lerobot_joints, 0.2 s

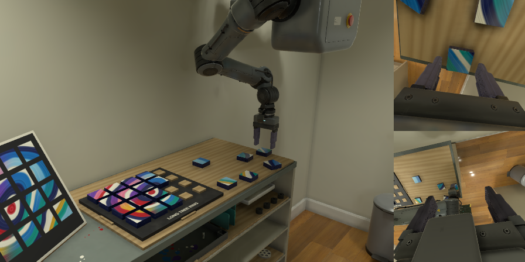R joints 138 33 -116 119 -73 35 172, 407 -157 508, 0 0 -100, 0 -100 0, 94. L joints 55 -7 -112 88 -73 -34 102, 205 -84 56, 0 0 -100, 100 9 0, 64. Torso joints 737. Base. Camera -545 1195 577, 63 -71 -31, -75 -66 1
{"right_j1.pos": 137.9, "right_j2.pos": 33.0, "right_j3.pos": -116.4, "right_j4.pos": 118.9, "right_j5.pos": -72.7, "right_j6.pos": 35.1, "right_j7.pos": 172.0, "right_grip.pos": 100, "left_j1.pos": 54.5, "left_j2.pos": -7.2, "left_j3.pos": -111.6, "left_j4.pos": 88.2, "left_j5.pos": -72.6, "left_j6.pos": -34.4, "left_j7.pos": 102.0, "left_grip.pos": 68, "t1.pos": 736.9, "forward.pos": 0.0, "left.pos": 0.0, "turn_left.pos": 0.0}

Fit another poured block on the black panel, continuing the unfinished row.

{"right_j1.pos": 137.9, "right_j2.pos": 33.1, "right_j3.pos": -116.4, "right_j4.pos": 118.9, "right_j5.pos": -72.7, "right_j6.pos": 35.1, "right_j7.pos": 172.0, "right_grip.pos": 100, "left_j1.pos": 54.2, "left_j2.pos": -7.0, "left_j3.pos": -111.9, "left_j4.pos": 87.9, "left_j5.pos": -71.9, "left_j6.pos": -34.7, "left_j7.pos": 101.4, "left_grip.pos": 68, "t1.pos": 736.8, "forward.pos": 0.0, "left.pos": 0.1, "turn_left.pos": 0.0}
